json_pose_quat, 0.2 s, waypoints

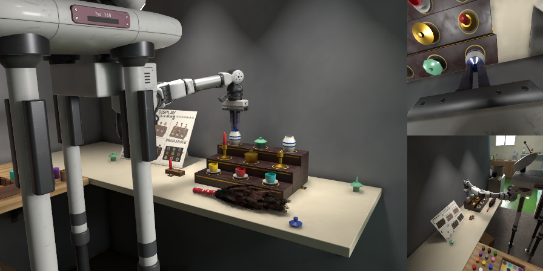R 863 37 219, 0 0 -100, -3 100 0, 12. Base. Camera -444 -776 485, 78 59 -20, 60 -80 -2
{"arm": {"position": [0.863, 0.037, 0.219], "rotation": [0.002, -0.017, 1.000, 0.001], "gripper": 0.012}, "base": [0.000, 0.000, 0.000]}

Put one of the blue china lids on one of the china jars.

{"arm": {"rotation": [-0.001, -0.020, 1.000, 0.000], "gripper": 0.026}}
